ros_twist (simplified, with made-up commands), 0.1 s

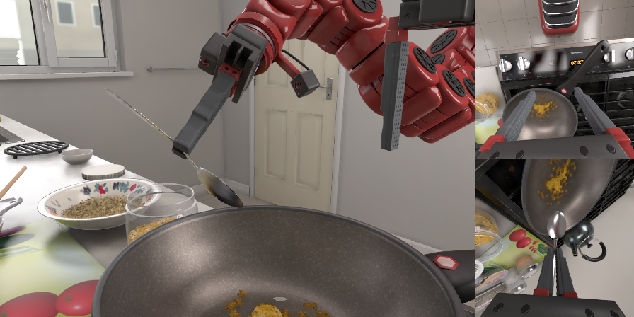R 725 -295 1101, 76 17 -62, 34 71 61, 5. L 585 -105 1107, 0 0 -100, 0 100 0, 80. Camera 925 -1 1176, -65 -71 -26, -73 68 -1

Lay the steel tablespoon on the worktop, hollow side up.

right_twist: {linear: {x: -0.051, y: -0.122, z: -0.021}, angular: {x: 0.28, y: 0.52, z: -0.41}}
right_gripper: {position: 0.000}
left_twist: {linear: {x: 0.000, y: 0.000, z: 0.000}, angular: {x: 0.00, y: 0.00, z: 0.00}}
left_gripper: {position: 0.080}
